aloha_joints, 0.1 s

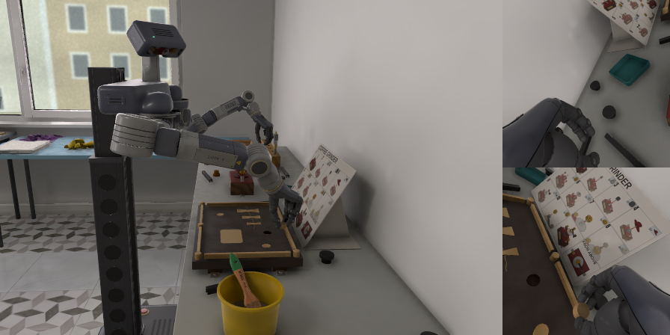R joints 89 98 -102 100 118 -44 -38, 438 -359 117, 1 0 -100, 82 58 0, 16, tips 15 33 123, 24 64 125, 6 63 125, -10 43 56, -22 41 51. L joints 71 76 -52 58 89 -94 -57, 494 504 179, 0 -1 -100, -77 64 0, 21, tips 15 -29 124, 24 -65 126, 7 -65 126, -10 -40 66, -21 -39 60. Torso joints 529. Base. Camera 239 -1357 555, 10 96 -26, 99 -10 2
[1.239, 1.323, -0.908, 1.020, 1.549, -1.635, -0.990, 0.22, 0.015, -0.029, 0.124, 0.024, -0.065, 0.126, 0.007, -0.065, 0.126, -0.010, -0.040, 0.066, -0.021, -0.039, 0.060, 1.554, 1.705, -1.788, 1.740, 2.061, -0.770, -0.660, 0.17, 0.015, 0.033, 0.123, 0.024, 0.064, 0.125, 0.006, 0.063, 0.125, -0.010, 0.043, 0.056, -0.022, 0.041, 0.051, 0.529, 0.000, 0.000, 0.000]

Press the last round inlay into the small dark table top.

[1.240, 1.323, -0.909, 1.038, 1.547, -1.634, -0.976, 0.22, 0.015, -0.029, 0.125, 0.023, -0.064, 0.126, 0.007, -0.065, 0.126, -0.010, -0.040, 0.066, -0.021, -0.039, 0.060, 1.558, 1.695, -1.787, 1.728, 2.066, -0.778, -0.676, 0.01, 0.017, 0.059, 0.112, 0.021, 0.048, 0.119, 0.006, 0.051, 0.120, -0.010, 0.043, 0.056, -0.021, 0.041, 0.051, 0.529, 0.000, 0.013, 0.000]
